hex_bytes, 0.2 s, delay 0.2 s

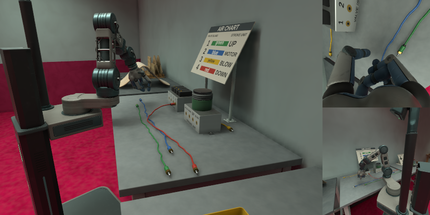R -122 323 1377, 34 93 16, -93 31 19, 14, tips 0 -35 157, -15 0 128, 0 -2 148, 23 0 97. Base. Camera 420, 0 31 95, 100 1 0

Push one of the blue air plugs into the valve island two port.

74F8D48A17FD774674ED1800800800800800800800800800800800800800800800
